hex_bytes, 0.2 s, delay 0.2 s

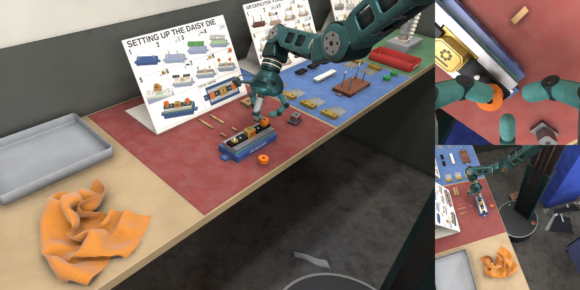R 161 592 956, 0 100 -1, 49 1 87, 35, tips 0 -26 135, 23 13 136, -22 13 136. Base. Camera 656, 2 59 80, 100 -3 0

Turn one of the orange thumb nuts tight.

75F81980180A80279FBC68007F480B800800800800800800800800800
